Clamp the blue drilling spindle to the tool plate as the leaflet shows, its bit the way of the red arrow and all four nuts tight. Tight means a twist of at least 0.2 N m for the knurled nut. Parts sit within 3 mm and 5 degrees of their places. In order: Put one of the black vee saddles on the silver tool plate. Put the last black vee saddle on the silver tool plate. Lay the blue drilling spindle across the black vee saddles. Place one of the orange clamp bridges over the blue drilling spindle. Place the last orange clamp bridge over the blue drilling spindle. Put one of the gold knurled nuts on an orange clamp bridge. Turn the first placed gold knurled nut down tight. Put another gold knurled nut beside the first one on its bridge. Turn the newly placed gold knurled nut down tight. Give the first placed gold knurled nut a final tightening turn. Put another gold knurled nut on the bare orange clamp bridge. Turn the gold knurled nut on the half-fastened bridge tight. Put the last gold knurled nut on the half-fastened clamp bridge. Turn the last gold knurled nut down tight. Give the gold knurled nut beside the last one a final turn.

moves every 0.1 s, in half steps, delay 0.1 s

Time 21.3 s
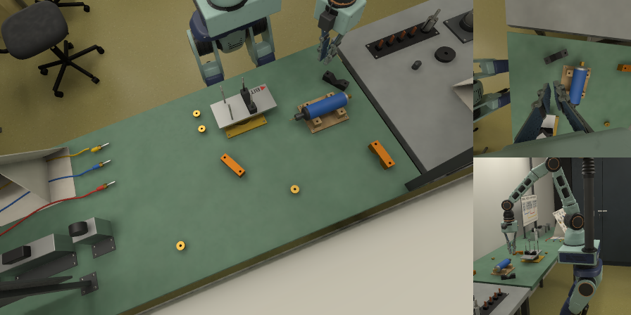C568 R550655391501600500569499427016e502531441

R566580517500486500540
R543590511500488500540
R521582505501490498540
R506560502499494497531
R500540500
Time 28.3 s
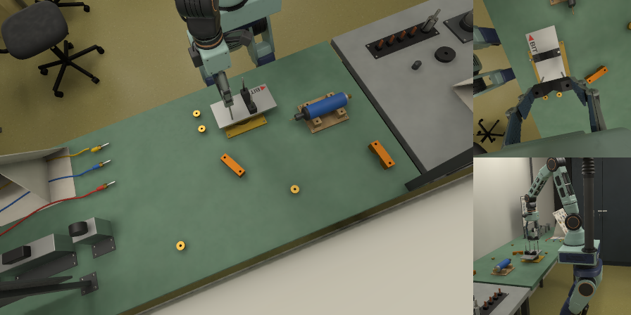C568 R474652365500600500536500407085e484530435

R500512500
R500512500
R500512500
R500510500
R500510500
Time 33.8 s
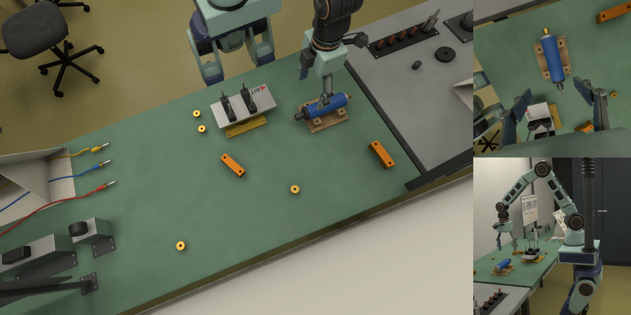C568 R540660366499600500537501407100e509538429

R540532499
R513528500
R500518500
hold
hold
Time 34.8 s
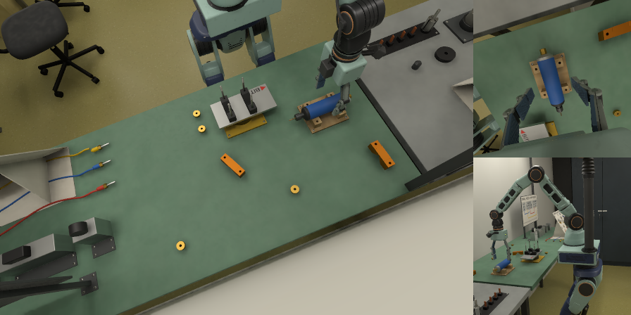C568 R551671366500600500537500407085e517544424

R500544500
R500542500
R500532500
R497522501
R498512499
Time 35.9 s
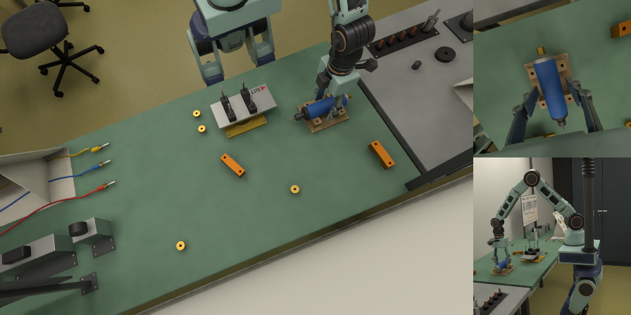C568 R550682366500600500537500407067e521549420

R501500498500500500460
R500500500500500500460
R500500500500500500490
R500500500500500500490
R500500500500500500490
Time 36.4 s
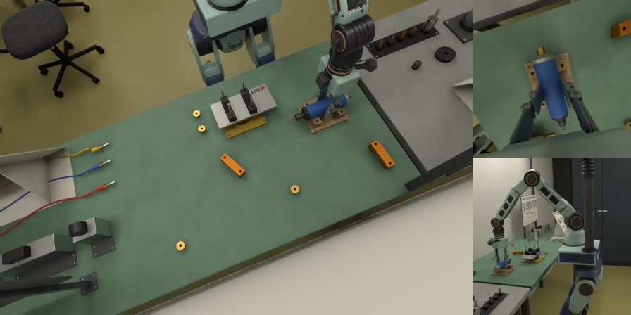C568 R550682366500600500537500407043e521549420

hold
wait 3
R500484500
R500464500
R498438499500492500500
R498418499500482500500
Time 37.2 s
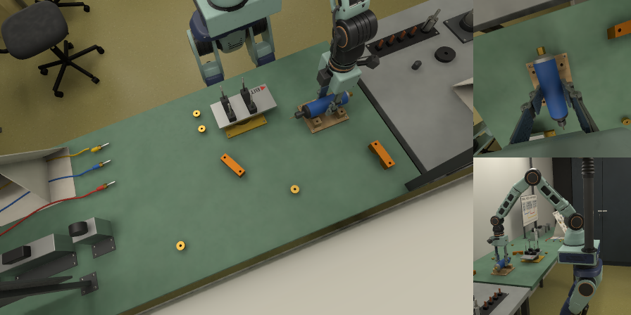C568 R550678366500600500538500407043e520547421

R494422500500466500500
R489434501500452500500
R483448500500446500500
R480454502500444500500
R474460502500444500500
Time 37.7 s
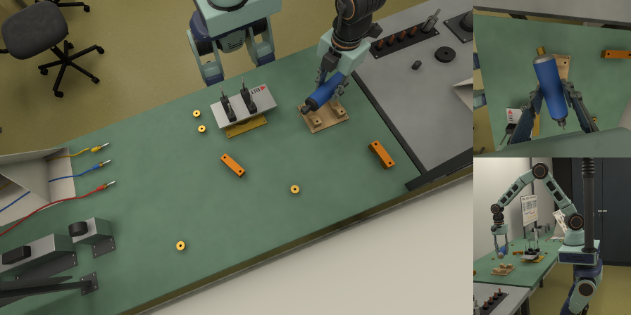C568 R548660366500600500570499429043e511539427

R472462501500444500500
R466466501500446500500
R463470502502446501500
R460476501502446501500
R458480500500446500500
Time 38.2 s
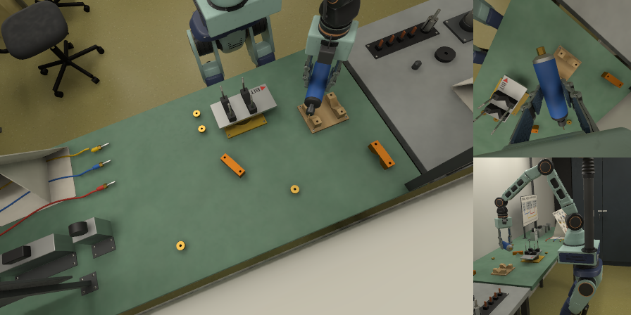C568 R539652367501600500596499474043e501535430

R457484502500444500500
R454486503500444500500
R454490503500444500500
R455492501499446502500
R455492501499446502500
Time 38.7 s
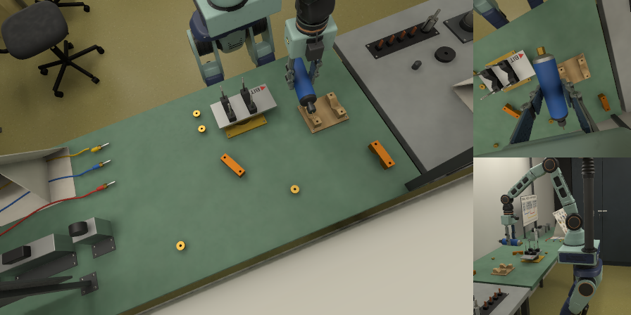C568 R527649367501600500597499526043e493532433

R456492504500446500500
R454492503500444500500
R453494501500446500500
R455492501499446502500
R454494503499444502500
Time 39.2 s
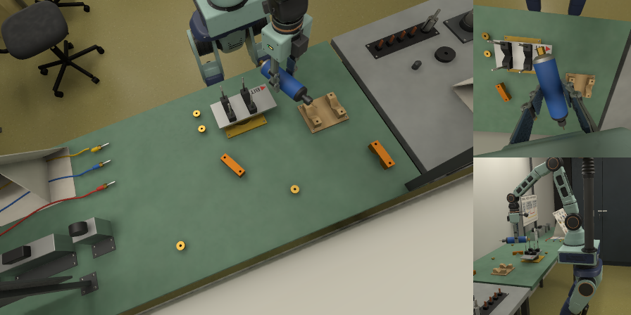C568 R514648367501600500571499570043e487530436

R455492501500444500500
R453492501500446500500
R453492503499446502500
R454492503499444502500
R455492501500444500500
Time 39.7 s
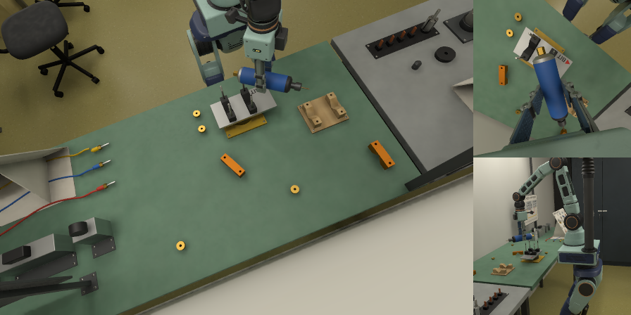C568 R502646368500600499527500596043e483528439

R455494501502446501500
R451492502500444500500
R448494503500446500500
R442502503499454502500
R442512503499464502500
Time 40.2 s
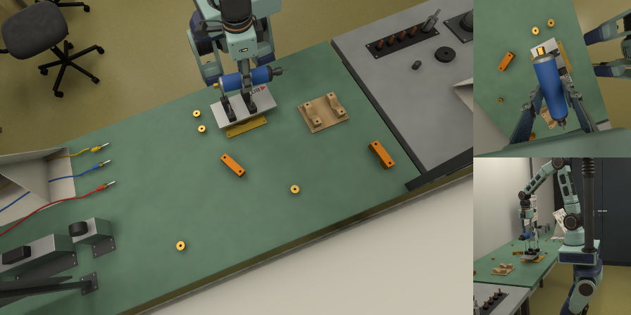C568 R489645368501600500476500597043e479528442

R463520502500480500500
R485522501
R498514499
hold
hold
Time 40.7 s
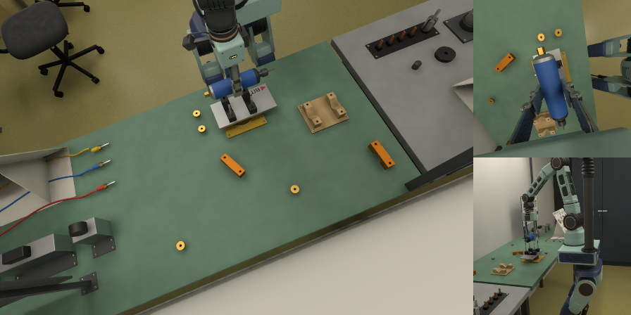C568 R482651368500600500464500593043e478528439

hold
hold
R502512501
R502530501
R502544501500498500500
R500548500
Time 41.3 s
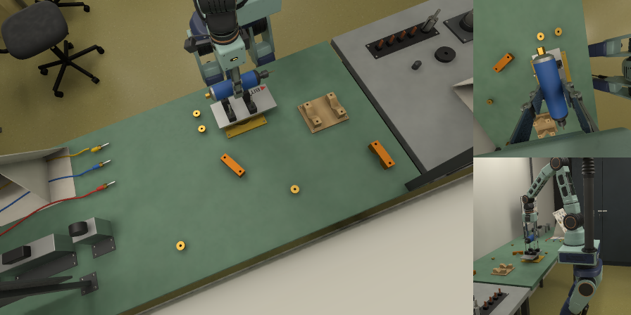C568 R482654369500600500464500593043e479529437

R499552502
R500550500
R500544500
R500536500
R500524500
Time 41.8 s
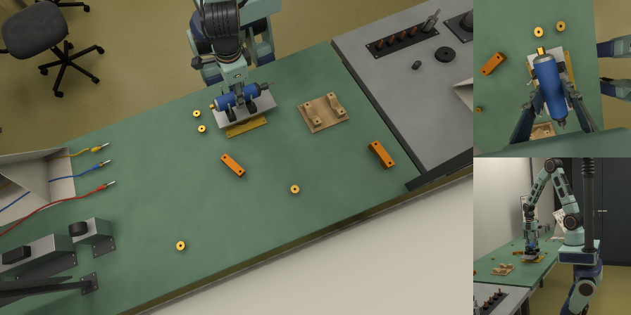C568 R482668369500600500463500593043e480532427

R500512500
R502502501
hold
hold
R500498500
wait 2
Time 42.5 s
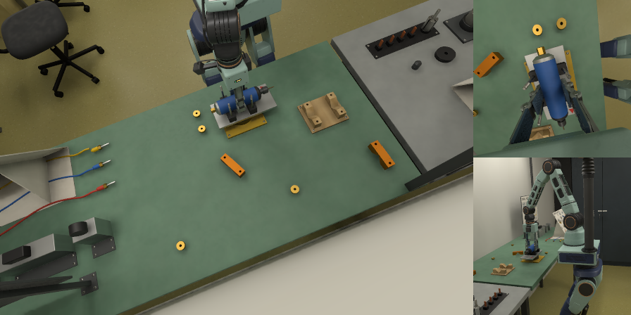C568 R482672369500600500463500593043e480533424

hold
R500496500
hold
hold
hold
R500498500500500500518
R500500500
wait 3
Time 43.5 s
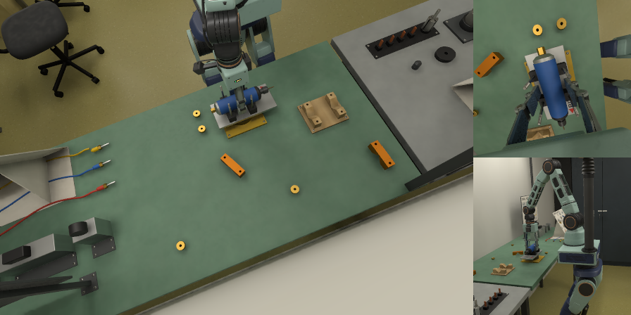C568 R482672368500600500463500593061e480533424

hold
R500488500500500500540
R500470500500500500540
R499444502500500500540
R501426498500500500533
R498414482500498500500
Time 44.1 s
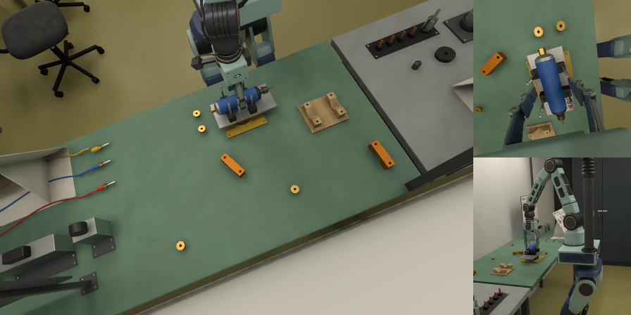C568 R482665369500600500463500593084e479531429

R495416460500494500500
R490450425502486501500
R488490394502480501500
R485514378502476501500
R486518383500474500500
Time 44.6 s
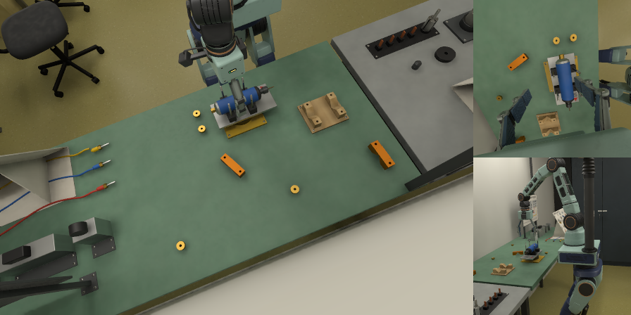C568 R481649354500600500455500589104e479532428

R486530389498476499500
R487550396498476499500
R490578414498476499500
R493594440496476501500
R497596467496482501500
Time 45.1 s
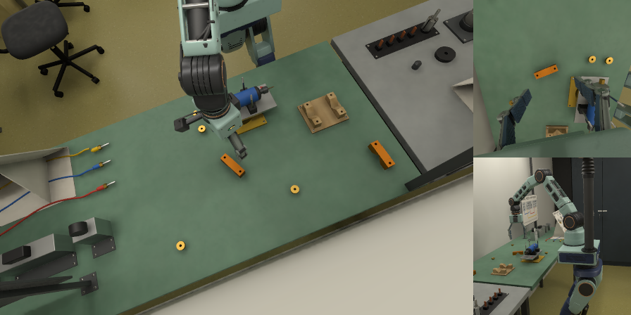C568 R477660326500600502436499577104e477547401

R499584485496490499500
R500562494
R501538498497498501500
R499518502
R499506502
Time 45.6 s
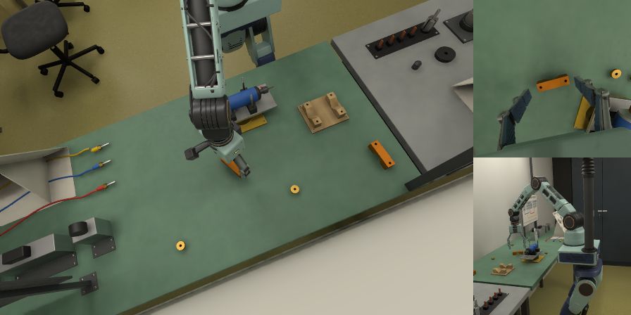C568 R477679321500600500429500570104e475557391

hold
hold
R502510501
R501520503
R501530503
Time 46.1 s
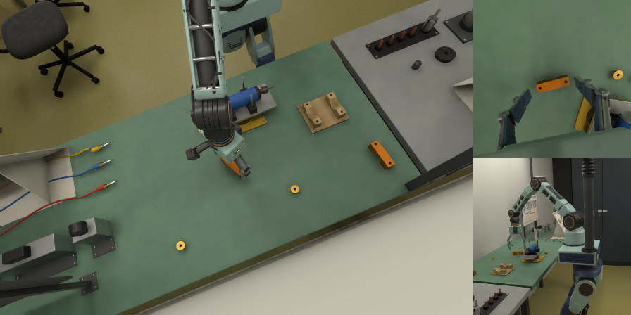C568 R477681321500600500429500570104e476557391

R502534501
R500530500e506514489
R500520500e505510491
R502510501e501504496
Re500502500
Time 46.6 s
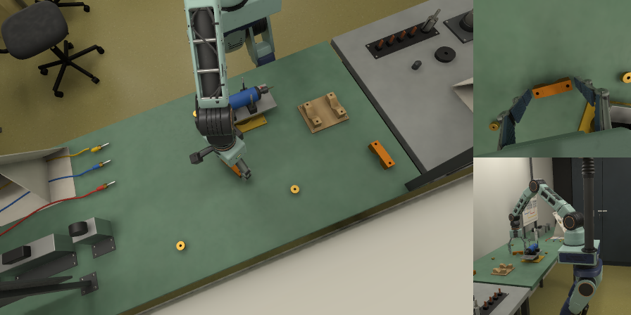C568 R477688321500600500429500570104e476561388

R500500500
hold
R500500500500500500460
R500500500500500500460
R500500500500500500460
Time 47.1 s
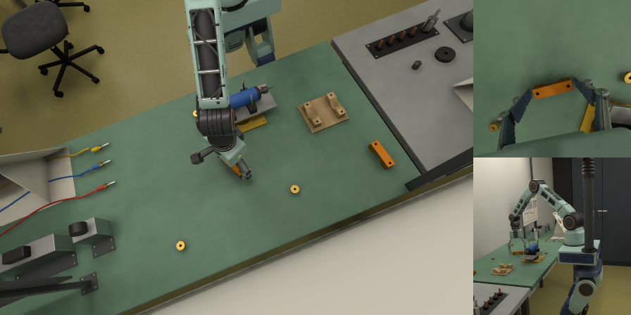C568 R477689321500600500429500570104e476561388

R500500500500500500460
R500500500500500500460
R500500500500500500490
R500500500500500500490
R500500500500500500490
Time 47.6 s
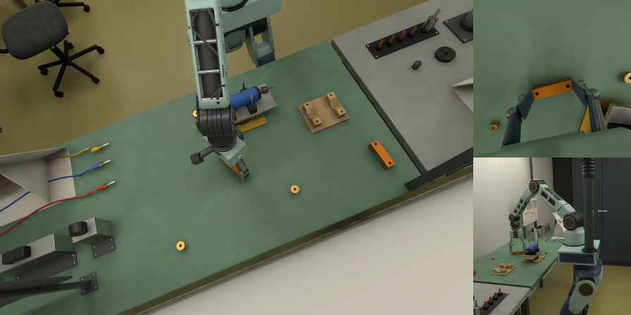C568 R477689321500600500429500570085e476561388

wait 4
R500486500
R500466500
R500442500500506500500
R499424502501514498500
R502406507501522498500
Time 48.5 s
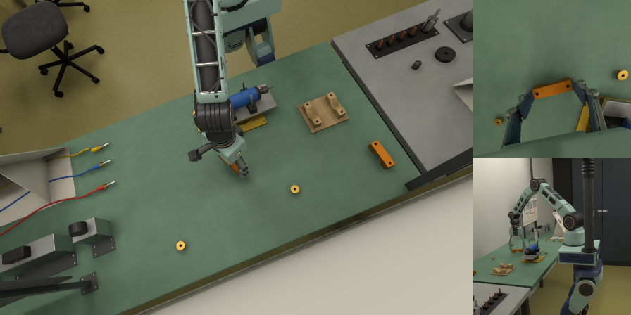C568 R477682321500600500430500571085e476558391

R504396518500528500500
R512400540502530501500
R515410560502530501500
R521432581502530501500
R526454596502528501500
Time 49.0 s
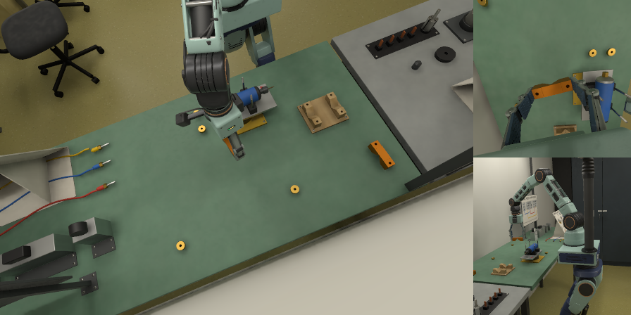C568 R479656329500600499450501586085e478543407

R529470605502520501500
R530478610503510499500
R528482609
R527486605
R525498587
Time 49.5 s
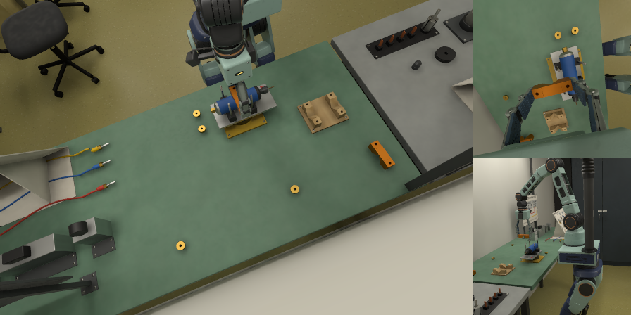C568 R486647357501600498464502593085e480530432

R519510568
R510522537
R504526514
R501518503
hold
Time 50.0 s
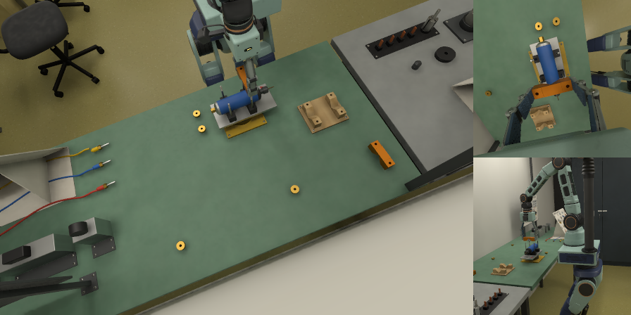C568 R490650372501600500464501593085e479528442

hold
hold
hold
R499504497
R499508497
R498510499
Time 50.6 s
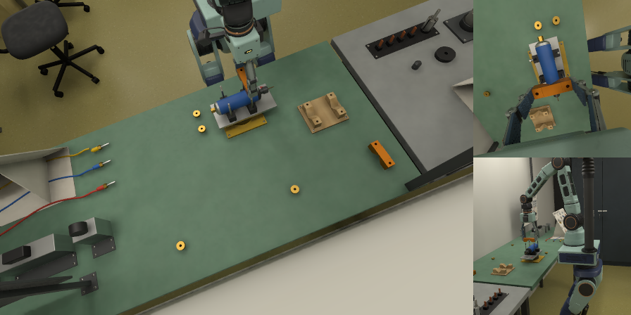C568 R490652372501600500463500593085e479528441

R499510502
R500510500
R501510498
R501512498
R500512500
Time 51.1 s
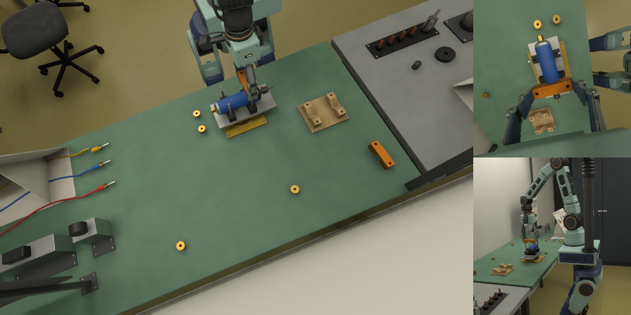C568 R490655372501600500464500593085e480529439

R500510500
R500510500
R500510500
R500510500
R500510500
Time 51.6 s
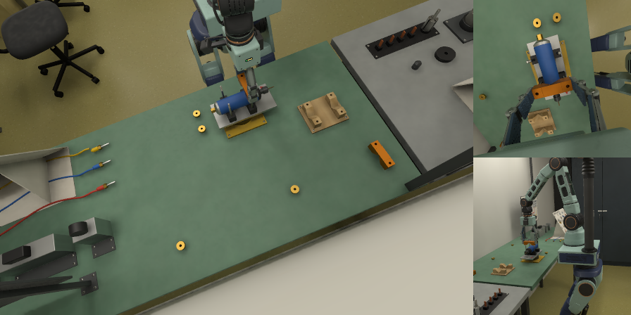C568 R490658372501600500464500593085e480529437

R500510500
R500514500
R500518500
R501500498500500500500
R500500500
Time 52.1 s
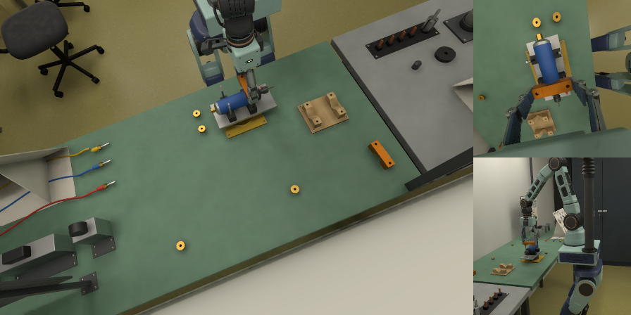C568 R490659372501600500464500593085e480529435

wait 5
R500502500
R500504500
hold
R500506500
hold
hold
hold
hold
R501504498
R499504497
R498506499
R497506501
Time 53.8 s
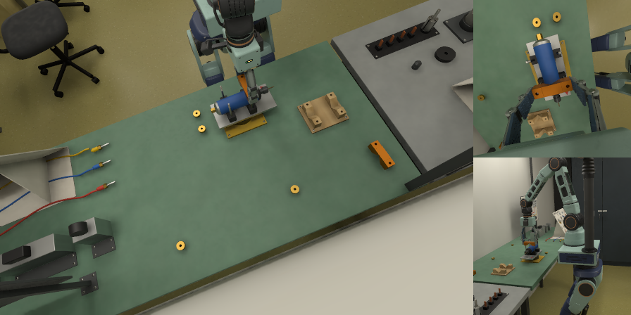C568 R490659372501600500464500593085e480529436

hold
R499504502
hold
R501506504
R501506503
hold
R504506501
hold
R504506499
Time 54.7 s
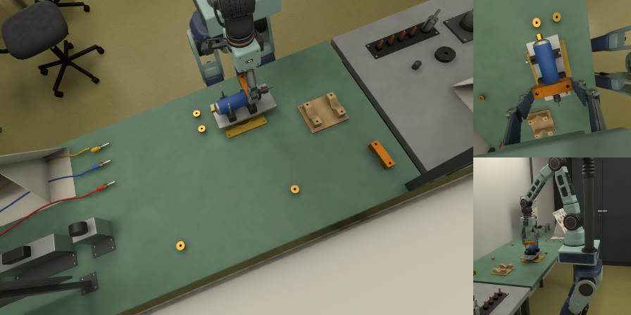C568 R490659372500600500464500593085e480529436

R503506497
R501506496
R501504496
R502504494
R498506493
R498504495
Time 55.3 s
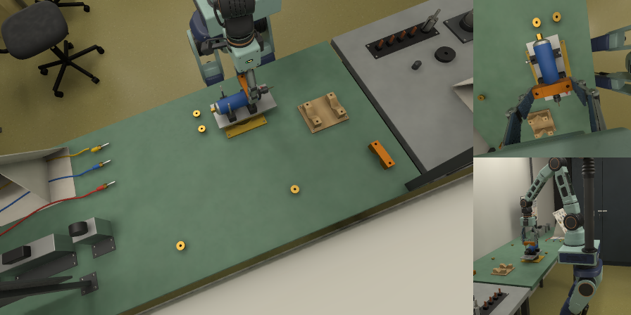C568 R490659372501600500464500593085e480529436

hold
R496504494
R493506495
R495506496
R494504498
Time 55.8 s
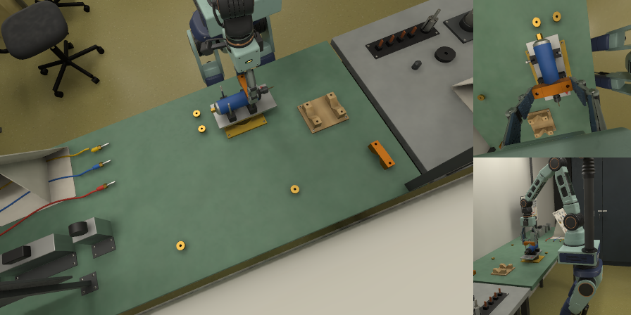C568 R490659372501600500464500593085e480529436

R494504500
hold
R495506502
hold
R497506503
R499506504
hold
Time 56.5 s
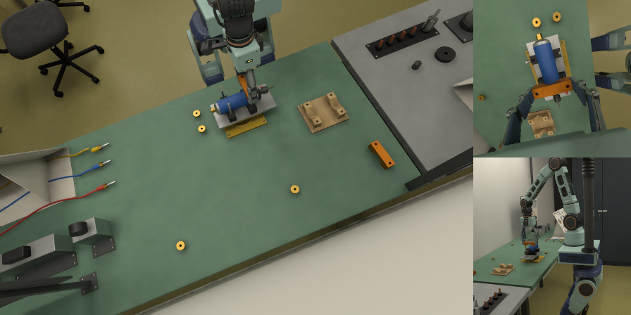C568 R490659372501600500464500593085e480529436

R501506504
R501506503
R504506501
R503504499
R497500501
R497502501
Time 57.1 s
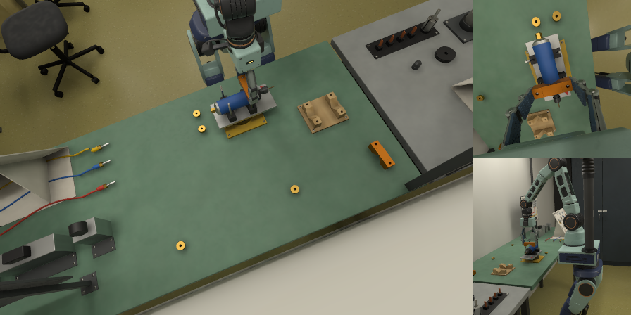C568 R491660372500600500464500593085e480530435

R498504499
R500506500499500502500
R500508500
R500508500
R500506500
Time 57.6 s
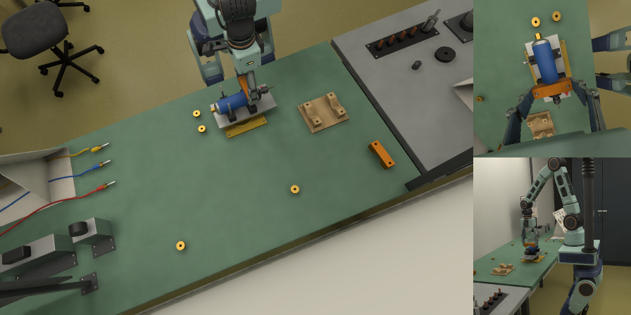C568 R490661372500600500464500593085e481530435

R500506500
R500508500498500499500
R500508500
R500506500
R500506500
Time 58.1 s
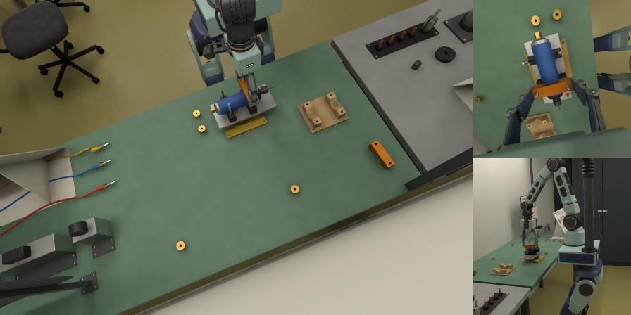C568 R490663372500600499464501593085e481530433

R500508500
R500508500
R500508500
R500510500
hold
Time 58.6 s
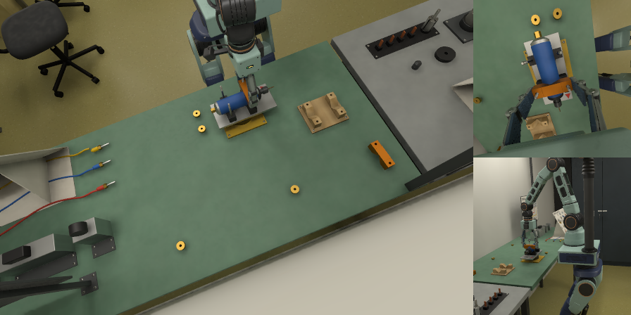C568 R490664372500600499464501593085e481530432

hold
R499508502
R499506502
hold
R500500500
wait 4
R500500500500500500515
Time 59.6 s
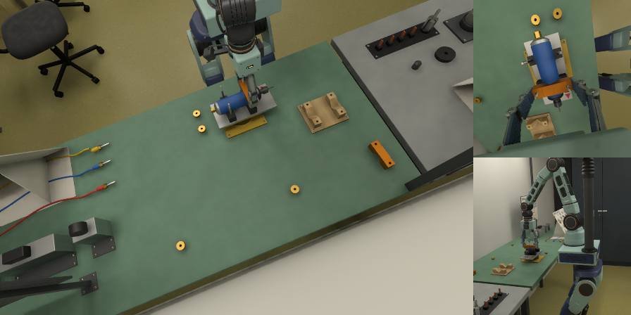C568 R490664372500600499464501593085e481530432

hold
hold
hold
hold
hold
R500486500500500500504
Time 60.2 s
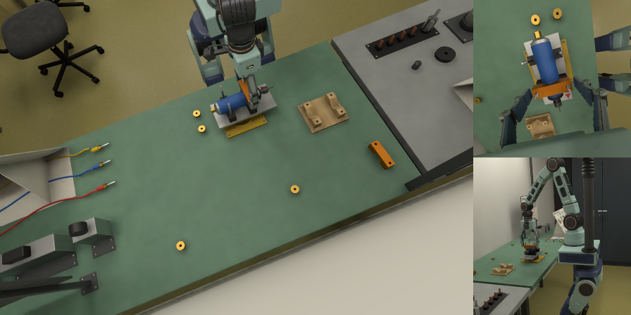C568 R490664372500600499464501593100e481530432

R501466498502500501500
R506444496
R518434491
R553456476
R588490459
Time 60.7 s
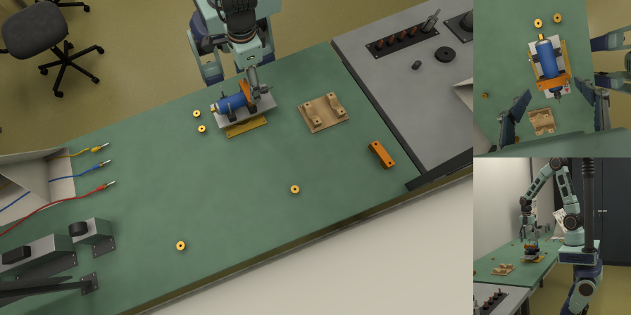C568 R492653371500600499464500593104e480529439

R607516448502498501500
R609520447
R609520449498498499500
R609522447499498497500
R609522449499496497500
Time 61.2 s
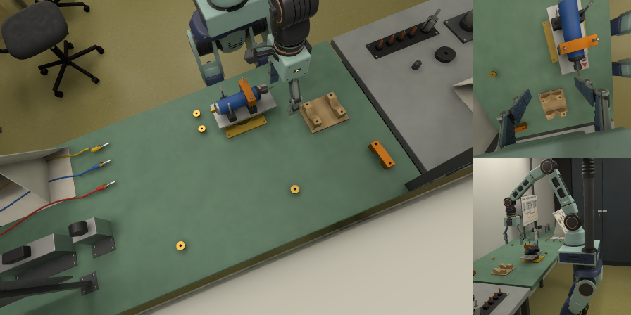C568 R519655358499600500463499593104e490535424

R609522447
R609520449
R607520448498498499500
R609522447
R611522448
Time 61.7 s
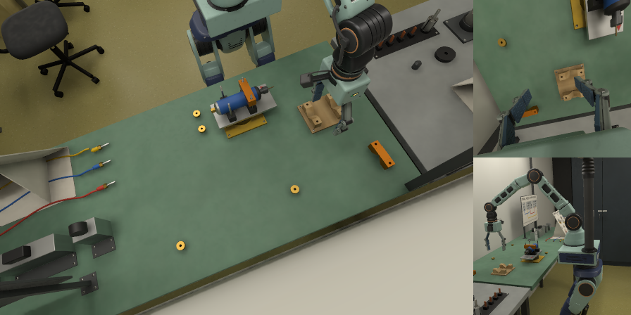C568 R548660345499600501461499592104e505548408

R609522447497498497500
R604520449497496497500
R597524453
R590528455498498499500
R574540464
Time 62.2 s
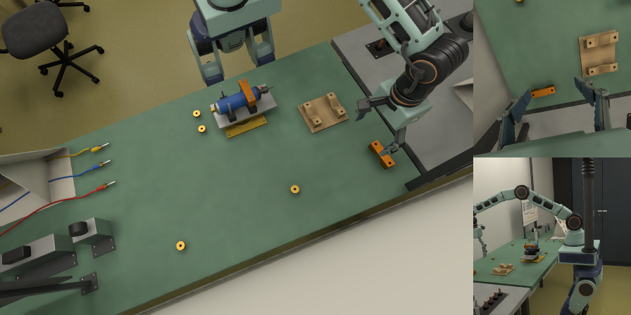C568 R576666331500600501459499591104e522572395

R548558477
R526558486
R511544491
R503524497
hold
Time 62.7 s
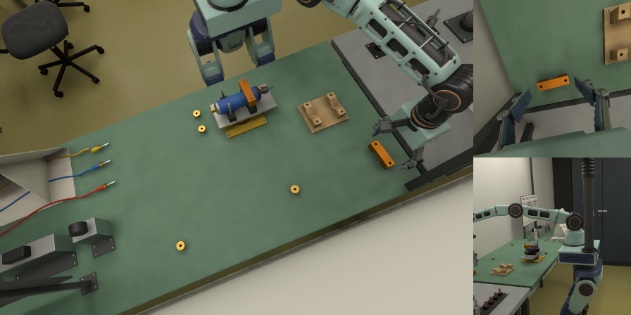C568 R588678325499600500458499591104e531596391

R499502497
hold
hold
hold
R501508504
